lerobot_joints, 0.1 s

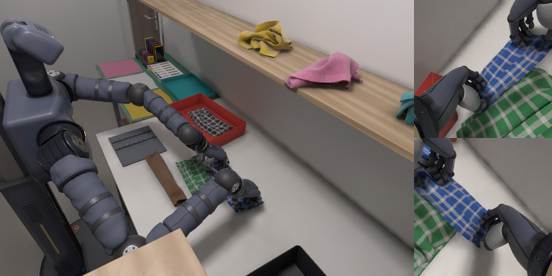R joints 27 62 -20 97 65 -65 2, 556 -412 816, 0 0 -100, 97 23 0, 29, tips 14 25 124, 21 69 125, 4 69 125, -12 69 121, -28 71 109. L joints 81 -20 -93 58 47 -72 74, 550 -239 818, 0 0 -100, -98 21 0, 29, tips 15 -25 124, 21 -69 125, 4 -69 125, -12 -69 121, -28 -71 109. Torso joints 588. Base. Camera 154 -889 1588, 37 69 -62, 89 -47 1
{"right_j1.pos": 27.2, "right_j2.pos": 62.2, "right_j3.pos": -19.9, "right_j4.pos": 96.5, "right_j5.pos": 64.9, "right_j6.pos": -65.1, "right_j7.pos": 2.2, "right_grip.pos": 30, "right_thumb_x.pos": 14.4, "right_thumb_y.pos": 25.1, "right_thumb_z.pos": 124.1, "right_index_x.pos": 21.1, "right_index_y.pos": 68.6, "right_index_z.pos": 125.2, "right_middle_x.pos": 3.8, "right_middle_y.pos": 68.9, "right_middle_z.pos": 125.0, "right_ring_x.pos": -12.5, "right_ring_y.pos": 69.0, "right_ring_z.pos": 121.4, "right_little_x.pos": -27.9, "right_little_y.pos": 70.8, "right_little_z.pos": 109.4, "left_j1.pos": 81.0, "left_j2.pos": -19.5, "left_j3.pos": -93.2, "left_j4.pos": 58.5, "left_j5.pos": 47.5, "left_j6.pos": -72.4, "left_j7.pos": 73.8, "left_grip.pos": 30, "left_thumb_x.pos": 14.9, "left_thumb_y.pos": -24.9, "left_thumb_z.pos": 124.1, "left_index_x.pos": 21.0, "left_index_y.pos": -68.8, "left_index_z.pos": 125.3, "left_middle_x.pos": 4.0, "left_middle_y.pos": -68.6, "left_middle_z.pos": 125.4, "left_ring_x.pos": -12.4, "left_ring_y.pos": -68.9, "left_ring_z.pos": 121.3, "left_little_x.pos": -27.6, "left_little_y.pos": -71.1, "left_little_z.pos": 109.1, "t1.pos": 587.8, "forward.pos": 0.0, "left.pos": 0.0, "turn_left.pos": 0.0}

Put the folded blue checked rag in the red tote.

{"right_j1.pos": 26.9, "right_j2.pos": 61.9, "right_j3.pos": -20.1, "right_j4.pos": 96.1, "right_j5.pos": 64.8, "right_j6.pos": -64.7, "right_j7.pos": 1.9, "right_grip.pos": 30, "right_thumb_x.pos": 15.0, "right_thumb_y.pos": 24.4, "right_thumb_z.pos": 124.2, "right_index_x.pos": 21.0, "right_index_y.pos": 68.7, "right_index_z.pos": 125.2, "right_middle_x.pos": 3.8, "right_middle_y.pos": 69.1, "right_middle_z.pos": 125.0, "right_ring_x.pos": -12.5, "right_ring_y.pos": 69.1, "right_ring_z.pos": 121.3, "right_little_x.pos": -27.8, "right_little_y.pos": 70.2, "right_little_z.pos": 109.4, "left_j1.pos": 80.9, "left_j2.pos": -19.6, "left_j3.pos": -93.3, "left_j4.pos": 58.3, "left_j5.pos": 47.4, "left_j6.pos": -72.3, "left_j7.pos": 73.7, "left_grip.pos": 30, "left_thumb_x.pos": 15.0, "left_thumb_y.pos": -24.6, "left_thumb_z.pos": 124.2, "left_index_x.pos": 21.0, "left_index_y.pos": -68.8, "left_index_z.pos": 125.3, "left_middle_x.pos": 4.1, "left_middle_y.pos": -68.7, "left_middle_z.pos": 125.4, "left_ring_x.pos": -12.3, "left_ring_y.pos": -69.0, "left_ring_z.pos": 121.2, "left_little_x.pos": -27.5, "left_little_y.pos": -70.5, "left_little_z.pos": 109.2, "t1.pos": 587.5, "forward.pos": 0.0, "left.pos": 0.0, "turn_left.pos": 0.0}
